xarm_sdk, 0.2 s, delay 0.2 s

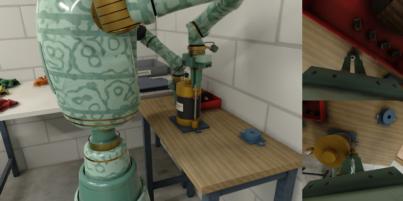R 375 -66 978, 0 -1 -100, 35 -94 1, 12. L 432 224 794, -1 -1 -100, 32 -95 0, 12. Base. Camera -77 -857 1243, 29 89 -34, 94 -33 -4
right.set_servo_cartesian([374.9, -65.8, 977.8, 179.6, 0.1, 20.2])
right.set_gripper_position(94)
left.set_servo_cartesian([432.3, 223.5, 794.4, 179.9, 0.5, 18.5])
left.set_gripper_position(94)
base.move(0.0, 0.0, 0.0)

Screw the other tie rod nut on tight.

right.set_servo_cartesian([375.1, -67.2, 977.3, 179.3, -0.6, -31.5])
right.set_gripper_position(1)
left.set_servo_cartesian([432.4, 223.3, 794.5, 179.8, 0.5, 18.5])
left.set_gripper_position(0)
